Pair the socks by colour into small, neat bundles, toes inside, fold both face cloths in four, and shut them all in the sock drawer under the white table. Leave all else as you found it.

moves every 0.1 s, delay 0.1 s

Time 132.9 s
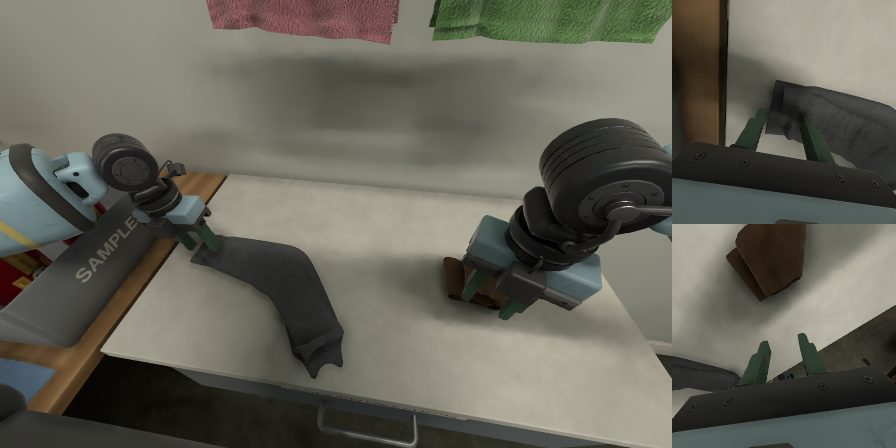C545 R559585288500600500582500443039e627525254 L439608334514599505597487480049e376556277 E511546

E638476
E626478
E601483
R500500502 L499504501 E566489
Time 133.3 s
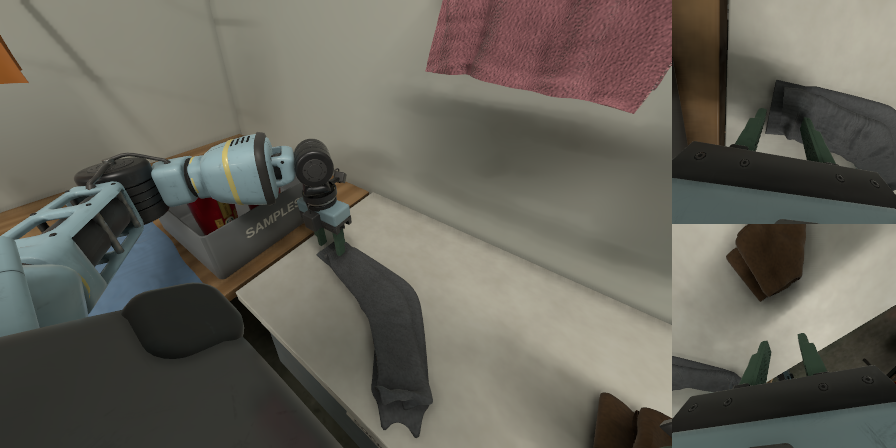C540 R583588247500600500537500407039e621527181 L508611352515599496570487430049e424559338 E545540

hold
hold
hold
hold
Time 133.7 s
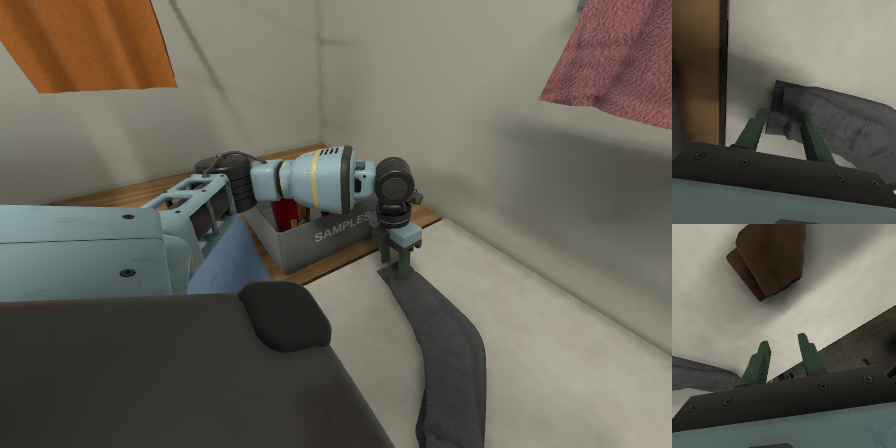C537 R586588229500600500515500401039e608528156 L536612348514599493553487416049e451560353 E558538

hold
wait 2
Le501494501
Le501487502
Le501484502
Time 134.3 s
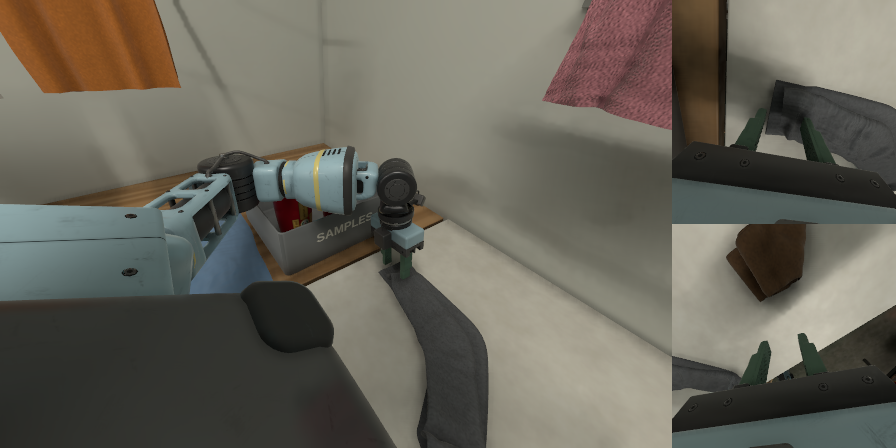C537 R586588228500600500515500401039e607528155 L536612347513599492552487416049e451559353 E558538

Le500483502
Re499497500 L501499499e501484501
Le502485501
Le501483501
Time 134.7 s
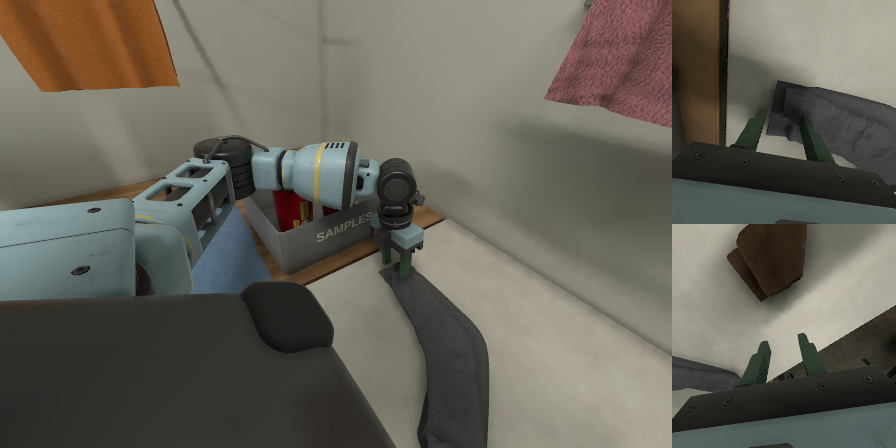C538 R586588228500600500515500401039e607527155 L536612347513599492552487416049e451552354 E558538

Le502485501
Le503485500
Le502485500
Le503482500
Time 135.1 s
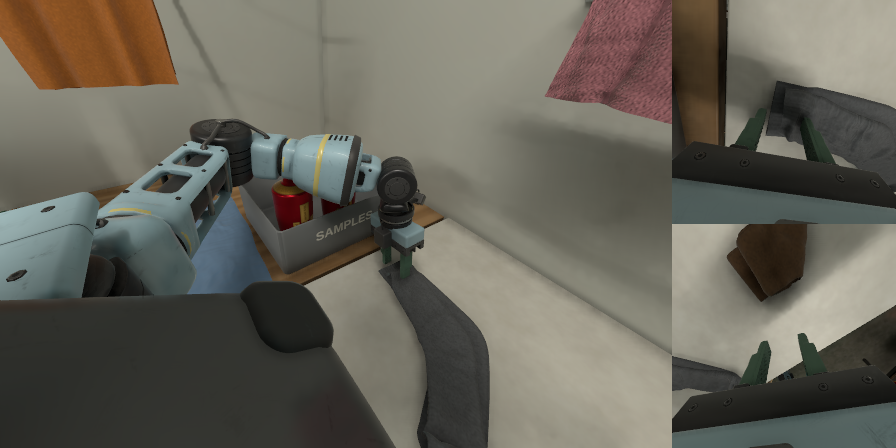C538 R586588228500600500515500401039e607527155 L535612347513599492552487416049e452544354 E558538

L500501500e504484500
Re500498500 Le504483499
Le505483498
L500501499e505484498
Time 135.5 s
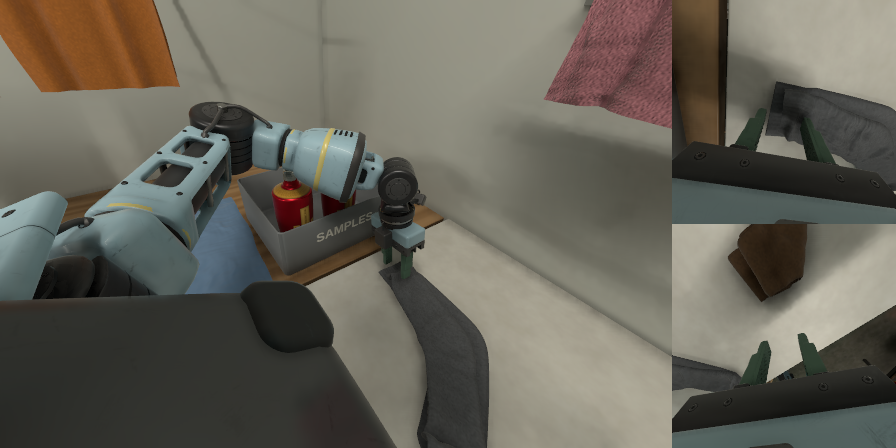C538 R586588228500600500515500401039e607527155 L536612347513599492552487416049e454538354 E558538

Le504486498
hold
L500500501
hold
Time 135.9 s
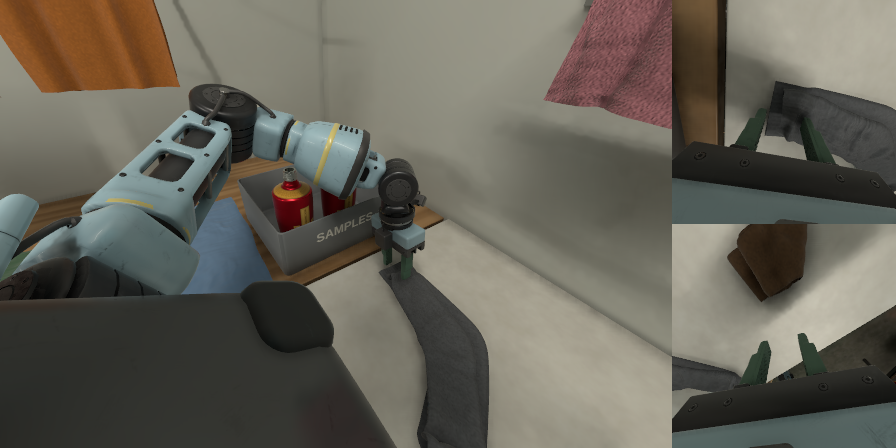C538 R586588228500600500515500401039e607528155 L536612347513599492552487416049e456532353 E558538

hold
hold
E494502
E472507
E440515
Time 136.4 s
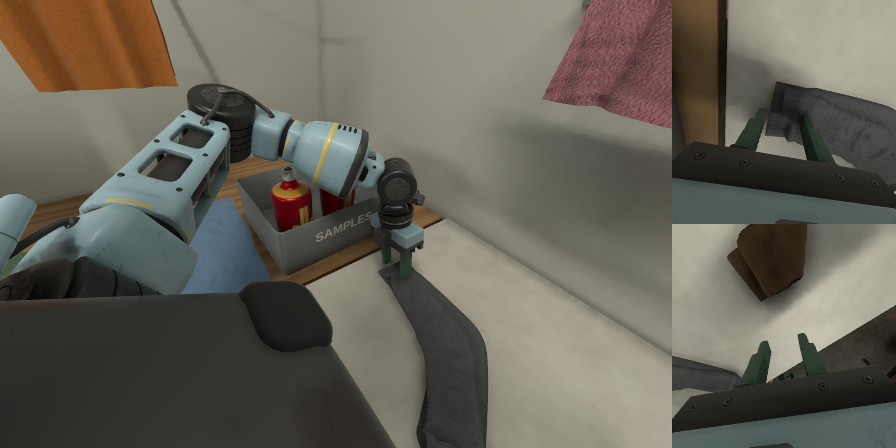C538 R586588229500600500516500401039e608528156 L534612348513599492553487417049e454532353 E557538

E407524
E383530
E375533
E384530
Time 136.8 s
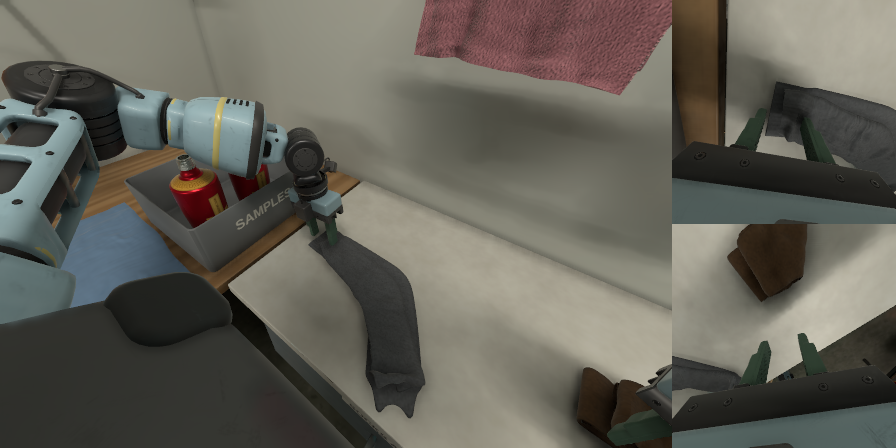C544 R579586261500600500553500415039e627525203 L486610351515599498581487443049e410530325 E535544

E408524
E443515
hold
hold
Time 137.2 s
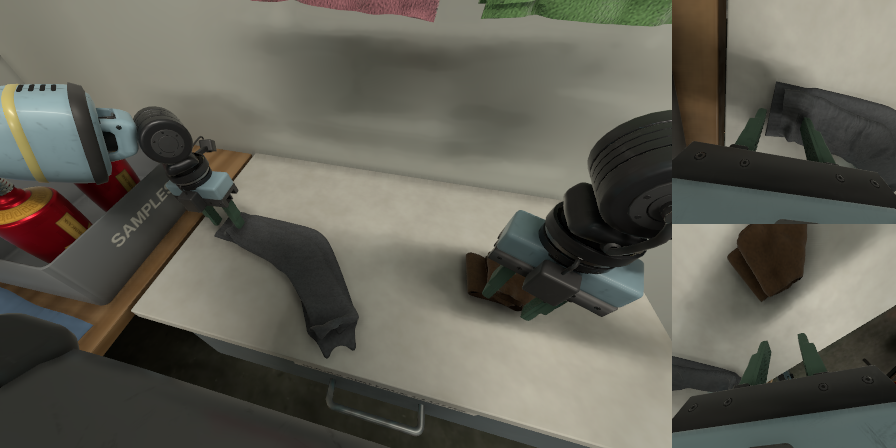C549 R561584287500600500580500440039e628523251 L442608336514599503597487477049e381528284 E513550

hold
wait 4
L501501500
L501503500
L500503500
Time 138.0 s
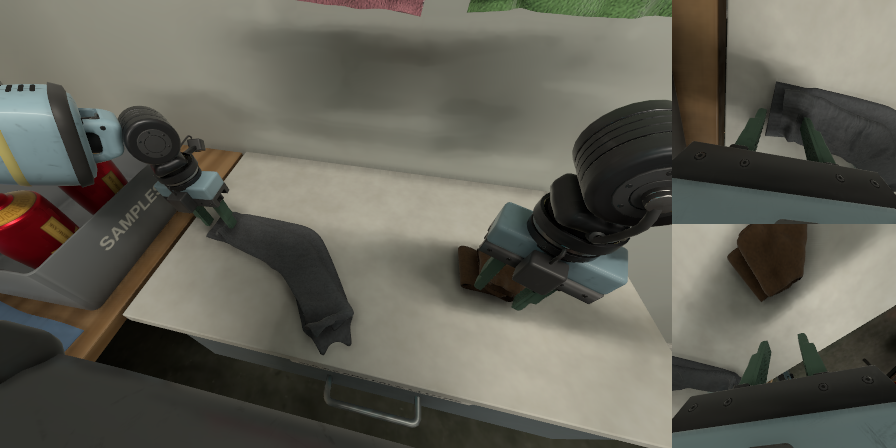C550 R560584289500600500582500442039e628523253 L440608335514599504597487479049e380528282 E512550

L500503500
L500503500
L501503500500500500493
L502502500
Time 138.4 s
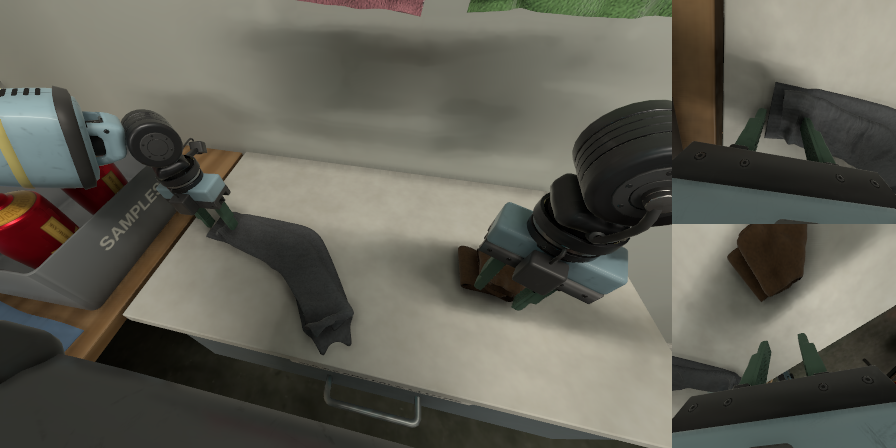C550 R560584289500600500582500442039e628523253 L440609335514599504597487479049e380528282 E512550

L503501500500500500488
L504501500
L504501499500500500493
L504501499
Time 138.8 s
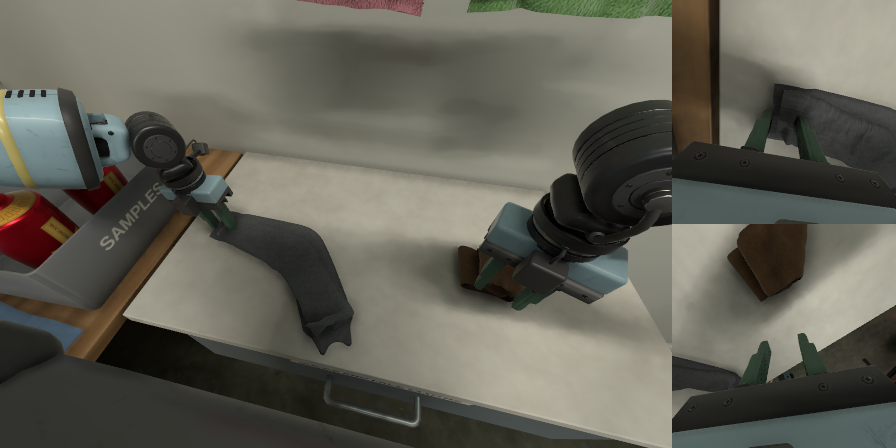C550 R560584289500600500582500442039e628523253 L441610335514599503597487479035e381528283 E512550

L504501499500500500493
L505501499
L504502499500500500490
L504502499500500500490
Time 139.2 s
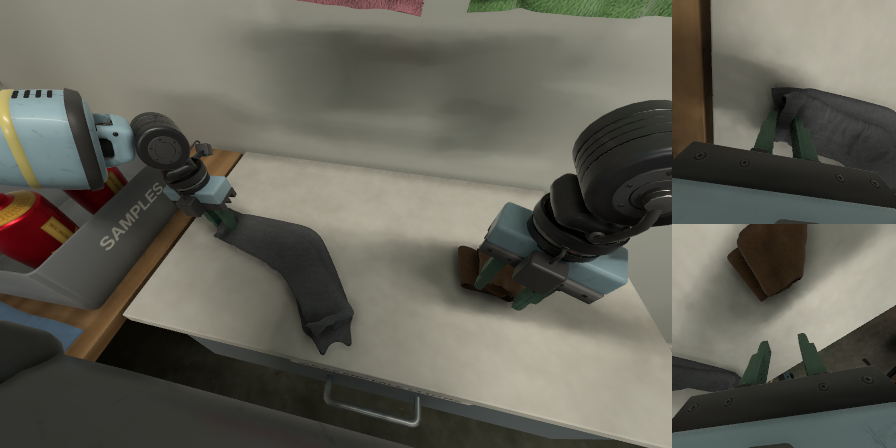C550 R560584289500600500582500442039e628523253 L443610335514599504597487479021e381528284 E512550

L504503499500500500496
L504503499
L503503499
hold
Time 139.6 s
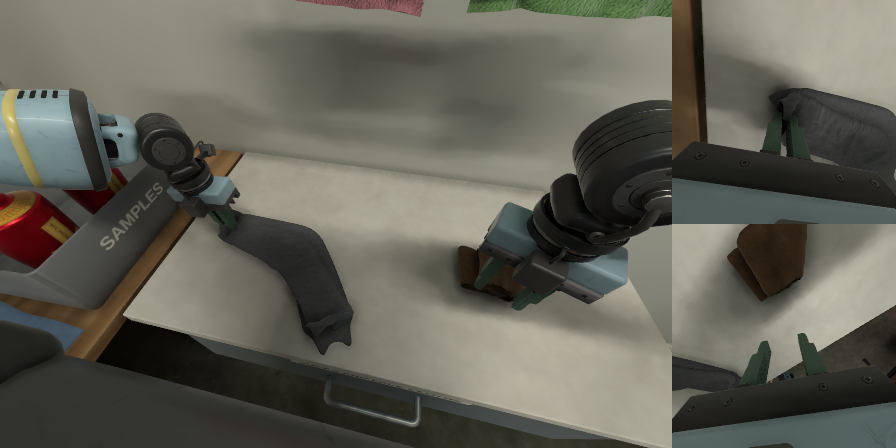C550 R560584289500600500582500442039e628523253 L444610335514599504597487479008e382528284 E512550

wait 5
L500504500
hold
hold
L500503499
hold
hold
L500504500
hold
L500503500
hold
hold
hold
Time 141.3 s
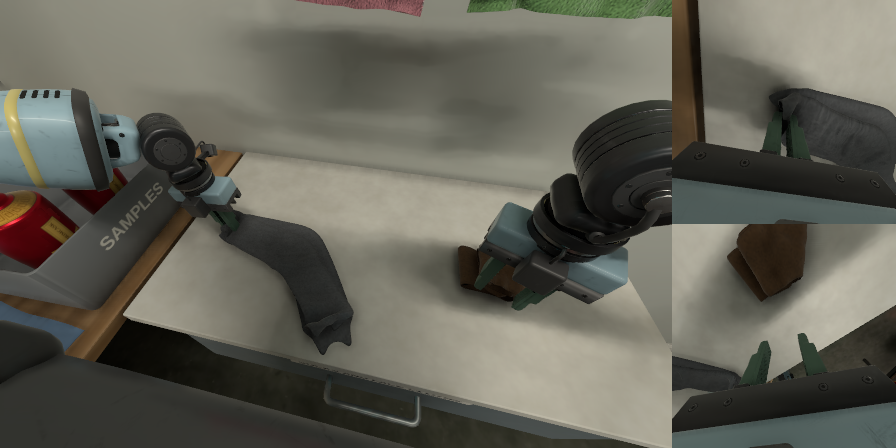C549 R560584289500600500582500442039e628523253 L445610335514599504597487479008e382528285 E512550

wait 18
L500504500
hold
L500503500
hold
hold
hold
hold
hold
hold
hold
hold
hold
hold
hold
hold
hold
hold
hold
hold
hold
L500501499
L501498499500500501500e498503499
L502493499501500503500e499504500
L504489499501500504500
L506486498502500506500
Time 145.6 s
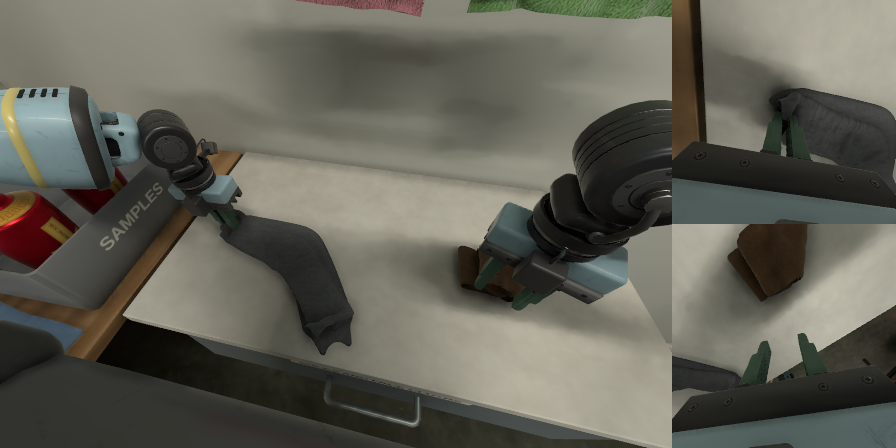C550 R560584289500600500582500442039e628523253 L446608334512599504597489479008e382529284 E512550

L509484497502501507500
L511485496502501509500
L513487496502500510500
L515489496503500511500
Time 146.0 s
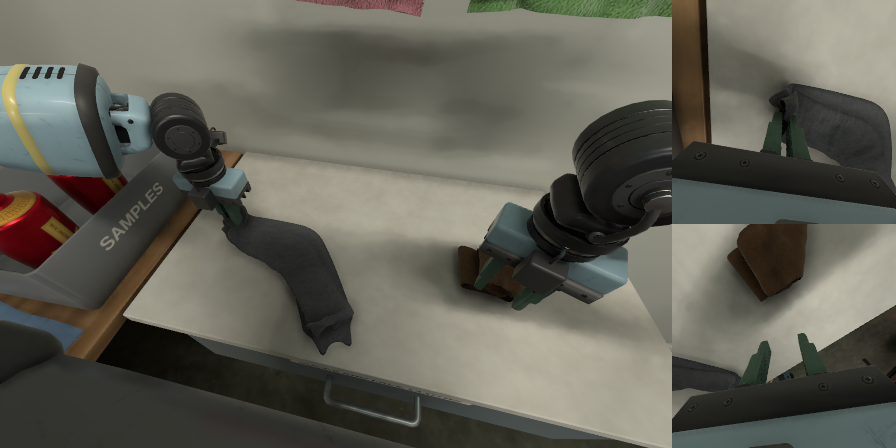C550 R560584289500600500582500442039e628523253 L450602333500600507598501478008e387525287 E512550

L516491495503501511500
L518492494503501512500
L518494494503500513500e535485515
L518497494503500513500e537486514
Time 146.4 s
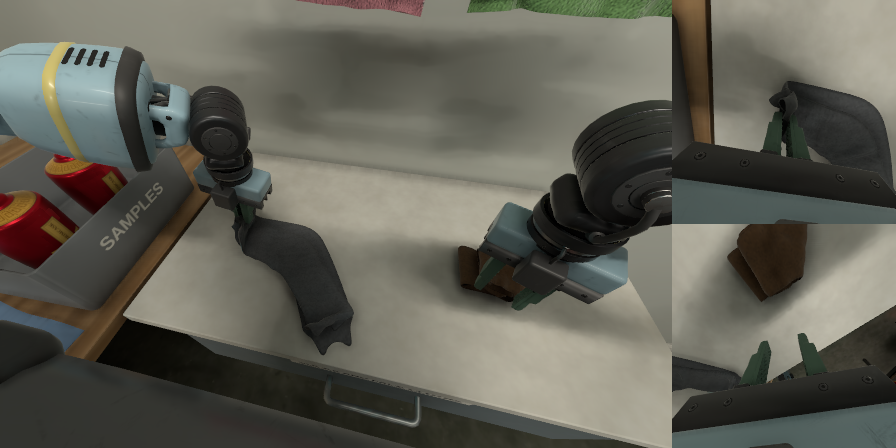C550 R560584289500600500582500442039e628523253 L457598331483598512596519478008e397520294 E512550

L518500494503501512500e538490513
L518503494503501512500
L518505494504501512500
L517508495503500512500
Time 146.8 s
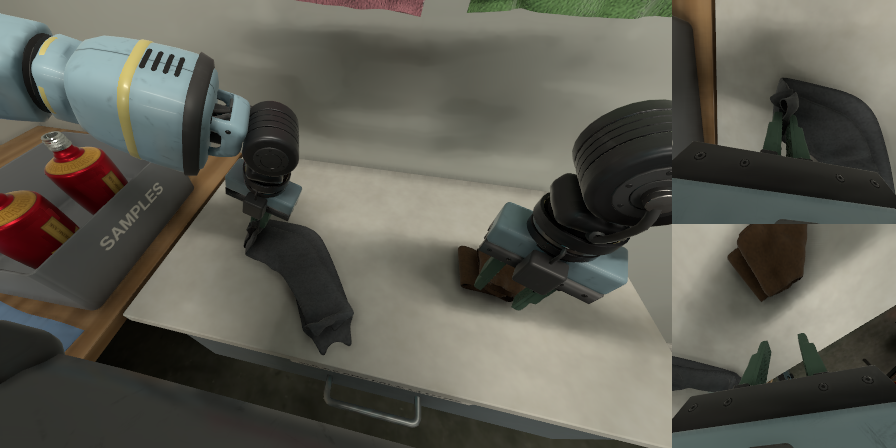C550 R560584289500600500582500442039e628523253 L464598329465592516590538478007e414515300 E512550

L516510495503500511500
L514511495503500508500
L513512495502501506500
L511512497501501505500
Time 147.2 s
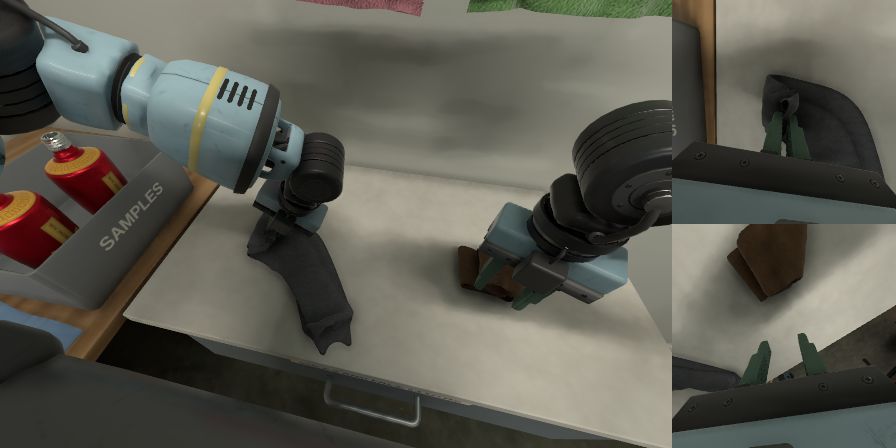C550 R560584289500600500582500442039e628523253 L471603327452585520583551480007e429517304 E512550

L509512498501500504500
L506510498501500503500
L503507498501500502500
hold
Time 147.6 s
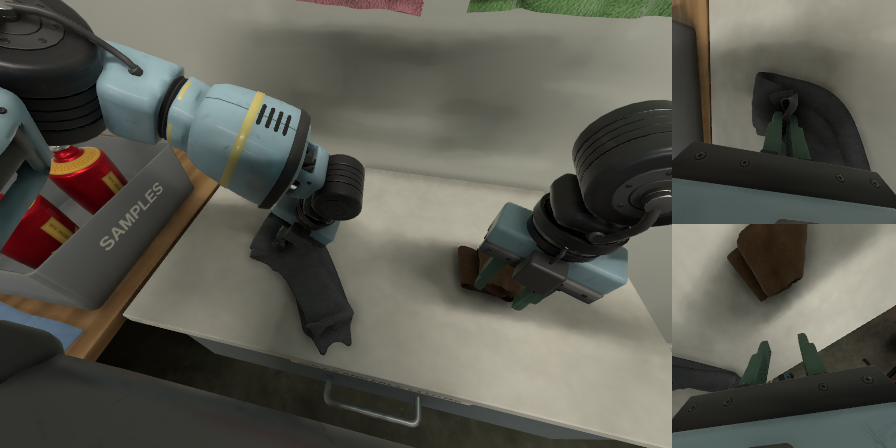C550 R560584289500600500582500442039e628523253 L474607326447582522580556480007e438520306 E512550

hold
hold
L499499501500500500509
L497498501500500500518
L496497501
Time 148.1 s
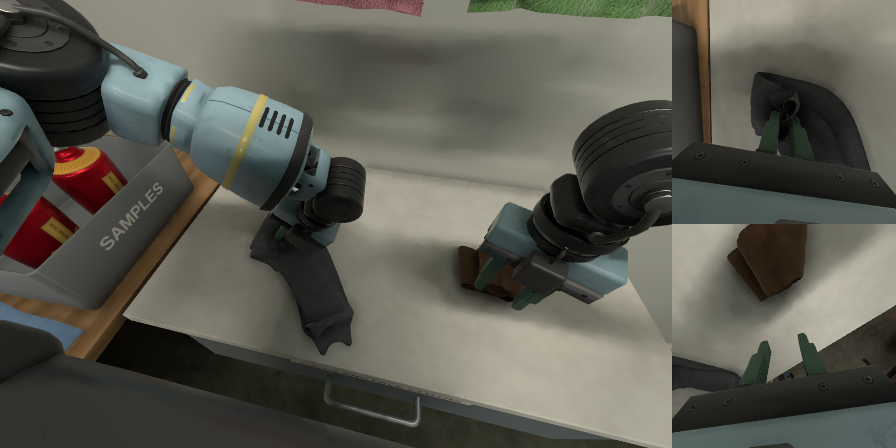C550 R560584289500600500582500442039e628523253 L474607326447582522580557481021e438521306 E512550

L496498501
L498497500
L501496499
L504493499499501500500
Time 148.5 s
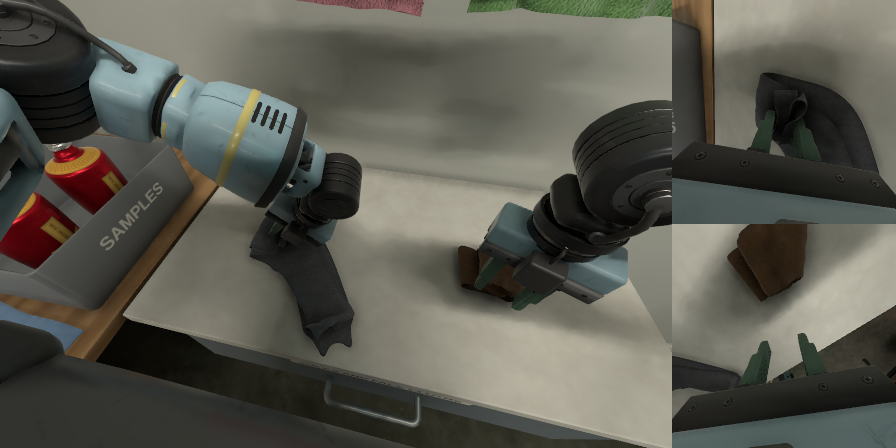C550 R560584289500600500582500442039e628523253 L473606326447582522580557481026e437520306 E512550

L505489499499502498503e499490497
L507483497498504496500
L509480495497505495500
L512485492496508495500
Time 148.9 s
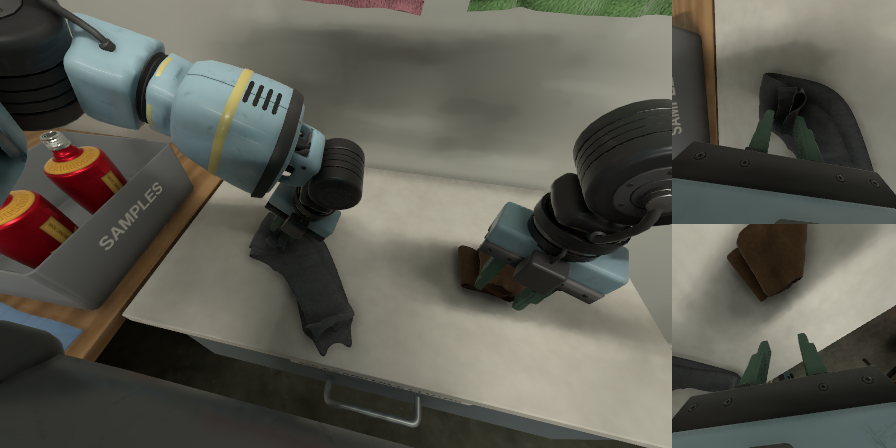C550 R560584289500600500582500442039e628523253 L476600325451584522581553476029e436516305 E512550

L514494489495511495505
L517499484495513496500
L518500479495513496503
L519500473495513496500
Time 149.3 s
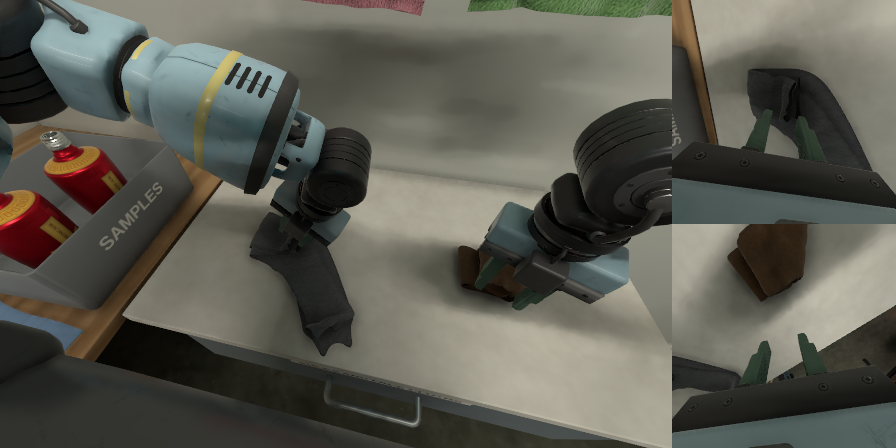C550 R560583289500600500582500442039e628523253 L482597319461589523579545459037e434514304 E512550

L519500469495514496504e506496499
L519501467495514495500e507496499
L518500466494514495503
L517501466494514496500
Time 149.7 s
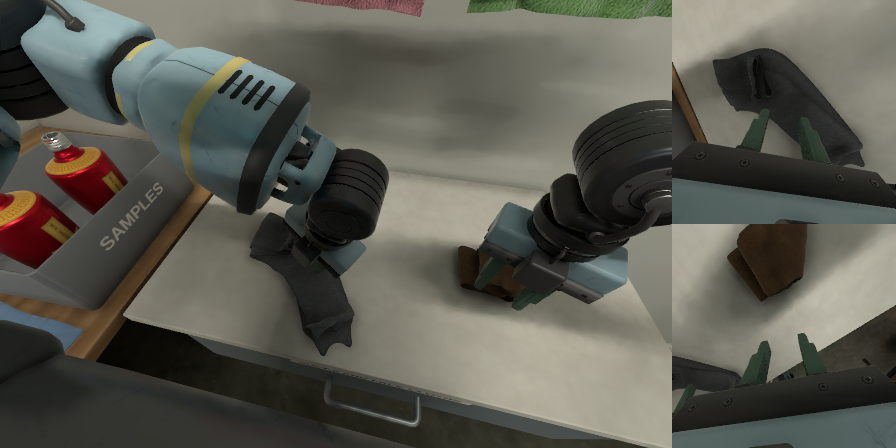C550 R560584289500600500582500442039e628523253 L491597306472593524572536440044e436513304 E512550

L516501466495514496503
L515501468495513496500
L513501472495513496503
L511504475494514496500
